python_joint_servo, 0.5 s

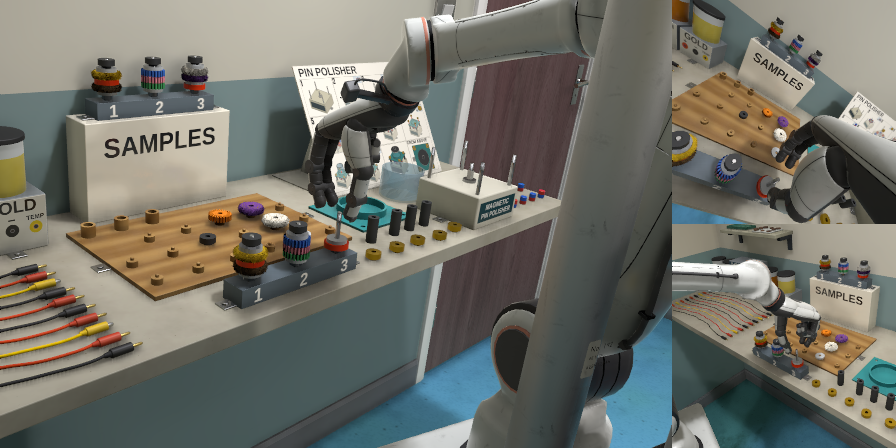R joints 1 -21 127 -5 44 -22, 505 29 108, 0 0 -100, 100 10 0, 44, tips 21 34 177, 34 99 178, 9 100 177, -14 58 83, -31 58 74. Torso joints 394. Base. Camera -360 558 463, 80 -49 -36, -49 -87 10
arm.servo_j([0.021, -0.370, 2.211, -0.079, 0.768, -0.390])
arm.gripper.move(0.044)
arm.move_thumb(0.021, 0.034, 0.177)
arm.move_index(0.034, 0.099, 0.178)
arm.move_middle(0.009, 0.100, 0.177)
arm.move_ring(-0.014, 0.058, 0.083)
arm.move_little(-0.031, 0.058, 0.074)
torso.move(0.394)
base.move(0.000, 0.000, 0.000)

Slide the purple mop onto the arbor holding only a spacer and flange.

arm.servo_j([-0.113, -0.098, 1.954, -0.451, 0.783, 0.203])
arm.gripper.move(0.050)
arm.move_thumb(0.021, 0.030, 0.177)
arm.move_index(0.034, 0.102, 0.178)
arm.move_middle(0.009, 0.103, 0.177)
arm.move_ring(-0.014, 0.057, 0.091)
arm.move_little(-0.030, 0.054, 0.082)
